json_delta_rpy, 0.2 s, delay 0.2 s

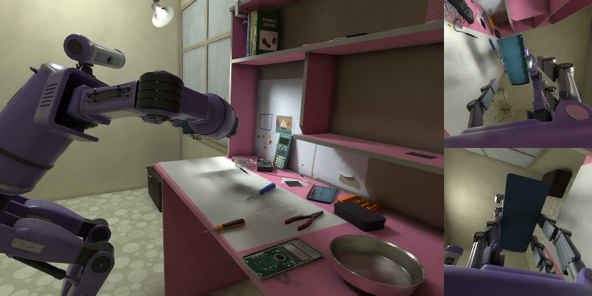R 566 -91 184, -1 99 -12, 0 -12 -99, 72. L 568 32 189, 0 -100 0, 0 0 100, 90. Camera 148 -1121 328, 44 87 -21, 89 -45 2

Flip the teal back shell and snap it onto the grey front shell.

{"right": {"position": {"x": -4.8, "y": -37.5, "z": -5.1}, "rotation": {"roll": -9.7, "pitch": -0.6, "yaw": 0.3}, "grip": 0.49}, "left": {"position": {"x": -8.8, "y": 28.2, "z": 3.4}, "grip": 0.86}}
